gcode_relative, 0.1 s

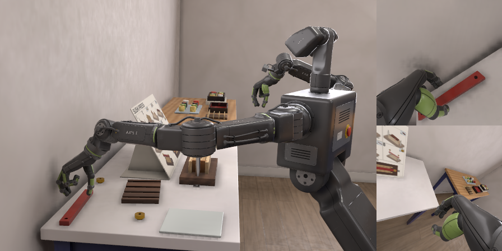R 401 -337 234, 1 3 -100, 97 -26 0, 22, tips 15 28 124, 24 65 126, 7 65 125, -10 40 66, -22 39 60. L 541 596 55, -1 -1 -100, -84 -54 1, 51, tips 15 -14 125, 24 -79 126, 6 -80 126, -10 -40 66, -21 -39 59. Base. Camera -445 1393 528, 57 -79 -21, -81 -59 2

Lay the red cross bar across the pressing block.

T1 G91 G1 X0.0 Y0.0 Z0.0 A0.0 B0.0 C0.0 S22.0
T2 G91 G1 X0.4 Y0.7 Z-3.2 A0.0 B0.0 C0.0 S50.3
